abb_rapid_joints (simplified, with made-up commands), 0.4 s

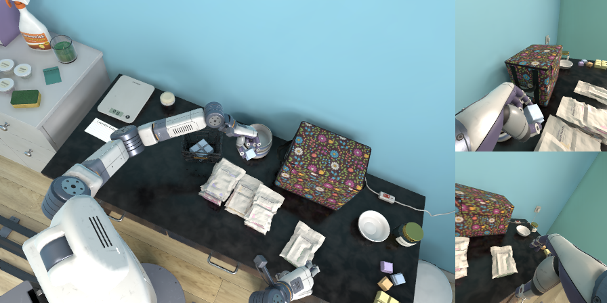R joints 58 79 -64 137 -148 69 -89, 499 -290 244, 32 15 -93, 90 -35 26, 87, tips 15 -4 124, 24 98 125, 7 98 125, -10 40 66, -21 39 60. L joints 52 31 -39 79 71 -61 18, 676 126 195, -8 -52 -85, -96 28 -8, 22, tips 14 -19 124, 15 -67 125, 6 -45 63, -10 -43 56, -22 -42 51. Torso joints 750. Base. Camera 160 -227 1290, 36 33 -88, 79 -61 9
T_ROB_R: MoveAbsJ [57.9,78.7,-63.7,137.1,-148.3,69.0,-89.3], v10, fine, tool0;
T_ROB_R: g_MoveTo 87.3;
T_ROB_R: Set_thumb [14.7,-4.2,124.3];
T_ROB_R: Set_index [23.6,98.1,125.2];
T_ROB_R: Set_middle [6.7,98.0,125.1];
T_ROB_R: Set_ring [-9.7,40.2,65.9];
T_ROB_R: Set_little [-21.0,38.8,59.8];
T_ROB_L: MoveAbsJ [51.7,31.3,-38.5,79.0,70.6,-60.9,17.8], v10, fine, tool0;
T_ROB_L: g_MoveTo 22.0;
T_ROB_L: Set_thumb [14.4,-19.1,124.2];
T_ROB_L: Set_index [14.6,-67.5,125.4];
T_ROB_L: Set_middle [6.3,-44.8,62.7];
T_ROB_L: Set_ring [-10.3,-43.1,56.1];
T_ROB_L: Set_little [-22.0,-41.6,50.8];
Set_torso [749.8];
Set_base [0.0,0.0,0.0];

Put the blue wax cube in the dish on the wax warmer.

T_ROB_R: Set_index [23.6,98.0,125.2];
T_ROB_R: Set_middle [6.7,98.7,125.1];
T_ROB_R: Set_ring [-9.8,40.1,65.5];
T_ROB_R: Set_little [-20.8,38.7,59.8];
T_ROB_L: MoveAbsJ [55.5,27.2,-40.9,68.0,52.7,-50.5,22.7], v300, fine, tool0;
T_ROB_L: g_MoveTo 6.9;
T_ROB_L: Set_thumb [18.1,-51.3,115.0];
T_ROB_L: Set_index [20.5,-36.6,112.4];
T_ROB_L: Set_middle [6.3,-44.6,63.2];
T_ROB_L: Set_ring [-10.7,-42.6,55.7];
T_ROB_L: Set_little [-21.6,-41.6,50.7];
